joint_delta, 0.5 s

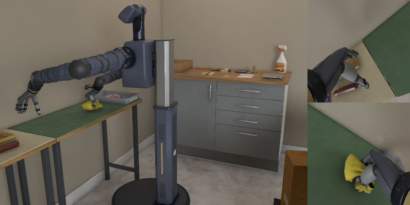R joints 60 29 -91 111 22 -94 103, 489 -84 31, 3 -1 -100, 94 -33 3, 11, tips 14 19 124, 19 44 123, 4 44 124, -13 47 122, -28 49 110. L joints 44 89 -56 104 78 -43 14, 493 469 145, -1 0 -100, -99 10 1, 96, tips 15 12 123, 21 -106 124, 4 -106 126, -13 -107 121, -28 -105 102. Torso joints 710. Base. Camera -706 1667 585, 36 -90 -25, -93 -37 -2

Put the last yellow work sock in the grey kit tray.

R563626550640588497420489t502518497i500492496m500496498r500501500l500500500 L499501499501498502502500t500500501i500500500m500500500r500500500l501500500 T501 B500500500
